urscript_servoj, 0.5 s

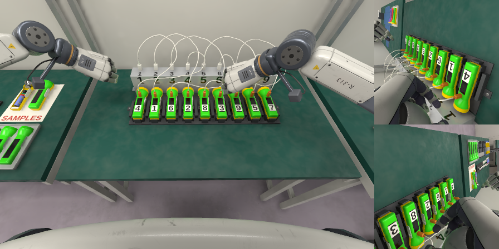R joints 70 54 -68 110 -93 60 109, 555 -153 201, 60 0 -80, -30 93 -22, 11, tips 15 28 124, 15 65 125, 7 43 74, -10 40 66, -22 39 59. L joints 94 63 -98 94 -64 51 80, 607 281 201, 61 1 -79, 27 94 21, 11, tips 15 -29 124, 15 -65 125, 6 -44 75, -10 -40 66, -21 -39 59. Torso joints 704. Base. Head 0 55. Camera 122 0 605, 57 0 -82, 0 -100 0
servoj([1.2266, 0.9347, -1.1861, 1.9237, -1.6254, 1.0535, 1.9109]) # right
rq_move(225) # right
set_thumb([0.015, 0.028, 0.124]) # right
set_index([0.015, 0.065, 0.125]) # right
set_middle([0.007, 0.043, 0.074]) # right
set_ring([-0.010, 0.040, 0.066]) # right
set_little([-0.022, 0.039, 0.059]) # right
servoj([1.6402, 1.0957, -1.7171, 1.6351, -1.1254, 0.8898, 1.3892]) # left
rq_move(226) # left
set_thumb([0.015, -0.029, 0.124]) # left
set_index([0.015, -0.065, 0.125]) # left
set_middle([0.006, -0.044, 0.075]) # left
set_ring([-0.010, -0.040, 0.066]) # left
set_little([-0.021, -0.039, 0.059]) # left
set_torso([0.704])
set_base([0.000, 0.000, 0.0000])
set_head([0.0006, 0.9612])

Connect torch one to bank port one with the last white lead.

servoj([1.1513, 1.2390, -1.0843, 1.9266, -1.3571, 1.0811, 1.5848]) # right
rq_move(220) # right
set_thumb([0.015, 0.027, 0.124]) # right
set_index([0.015, 0.066, 0.125]) # right
set_little([-0.021, 0.039, 0.058]) # right
servoj([1.6659, 1.3273, -1.6962, 1.8414, -1.1370, 0.9628, 1.3806]) # left
rq_move(219) # left
set_thumb([0.015, -0.027, 0.124]) # left
set_index([0.015, -0.067, 0.125]) # left
set_little([-0.021, -0.039, 0.058]) # left
set_base([0.000, 0.000, 0.0001])
